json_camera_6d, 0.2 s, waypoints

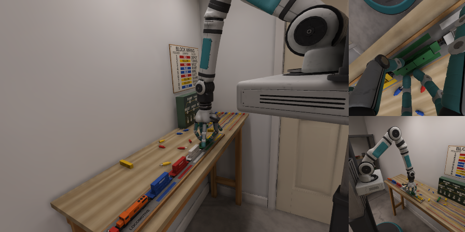R 157 110 876, 7 97 25, -84 -8 54, 25, tips 0 -21 147, 113 -36 129, 12 16 146, -12 16 146, -112 -37 130. Base. Camera 370, -9 -97 -24
{"arm": {"position": [0.157, 0.110, 0.876], "rotation": [-0.541, 0.248, -0.804, -0.838, -0.080, 0.539], "gripper": 0.025, "thumb": [0.000, -0.021, 0.147], "index": [0.113, -0.036, 0.129], "middle": [0.012, 0.016, 0.146], "ring": [-0.012, 0.016, 0.146], "little": [-0.112, -0.037, 0.130]}, "base": [0.000, 0.000, 0.000]}

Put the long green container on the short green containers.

{"arm": {"position": [0.159, 0.091, 0.888], "rotation": [-0.612, 0.235, -0.755, -0.788, -0.101, 0.608], "gripper": 0.026, "thumb": [0.000, -0.021, 0.147], "index": [0.113, -0.036, 0.130], "middle": [0.013, 0.017, 0.146], "ring": [-0.012, 0.017, 0.146], "little": [-0.112, -0.036, 0.130]}, "base": [0.000, -0.001, 0.000]}
